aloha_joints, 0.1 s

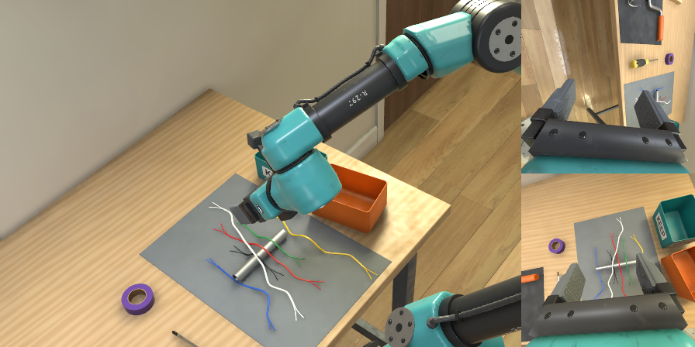R joints -27 58 61 111 -61 89, 770 48 1011, 61 -40 -68, -54 -84 0, 82. L joints 14 18 118 80 -10 124, 546 382 967, 65 8 -76, 60 -67 44, 94. Camera 502 836 1879, 22 -68 -70, -97 -20 -11
[0.246, 0.308, 2.058, 1.397, -0.167, 2.166, 1.00, -0.478, 1.013, 1.073, 1.932, -1.071, 1.562, 0.87]

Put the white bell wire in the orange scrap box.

[0.246, 0.308, 2.059, 1.397, -0.167, 2.166, 1.00, -0.440, 1.087, 0.997, 1.984, -1.106, 1.587, 0.68]
